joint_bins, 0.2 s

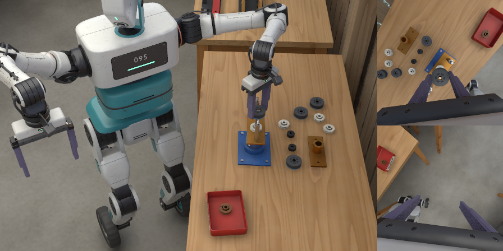R joints -31 138 40 66 127 -104 10, 472 -407 1193, 0 0 -100, 0 -100 0, 128. L joints 107 66 -90 111 -78 101 60, 408 317 1016, 0 0 -100, 23 -97 0, 55. Torso joints 346. Camera 1532 -491 2301, -64 31 -70, 45 89 -2

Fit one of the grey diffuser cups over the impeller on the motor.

128 128 128 128 128 128 128 255 126 129 127 128 126 126 128 89 128
